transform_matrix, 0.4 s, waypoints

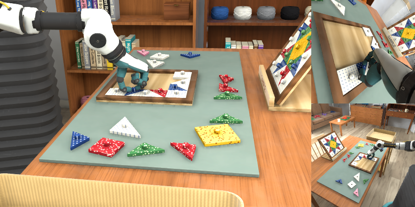R 439 -486 20, 0 0 -100, 93 37 -1, 4, tips 18 33 106, 18 59 108, 6 45 64, -10 43 57, -22 41 52. Base. Camera 333 -1500 414, 15 91 -39, 98 -18 -3
matrix: -0.370 0.929 -0.005 0.439 0.929 0.370 -0.004 -0.486 -0.002 -0.006 -1.000 0.020; gripper: 0.004; thumb: 0.018 0.033 0.106; index: 0.018 0.059 0.108; middle: 0.006 0.045 0.064; ring: -0.010 0.043 0.057; little: -0.022 0.041 0.052
base: 0.000 0.000 0.000

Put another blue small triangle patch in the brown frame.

matrix: -0.376 0.926 -0.006 0.438 0.926 0.376 0.001 -0.486 0.003 -0.006 -1.000 0.020; gripper: 0.013; thumb: 0.018 0.029 0.107; index: 0.017 0.067 0.108; middle: 0.006 0.044 0.070; ring: -0.010 0.043 0.061; little: -0.022 0.041 0.054
